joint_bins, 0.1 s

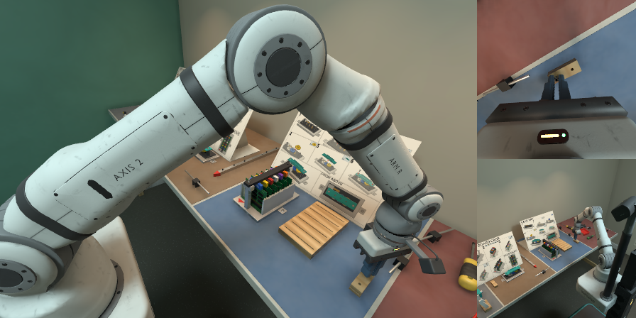R joints 26 48 85 0 47 -95, 617 -272 40, 0 0 -100, -93 36 0, 8. Torso joints 484. Base. Camera 171 -338 517, 51 70 -51, 82 -58 3

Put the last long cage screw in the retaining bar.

128 126 128 128 131 128 0 128 128 128 128
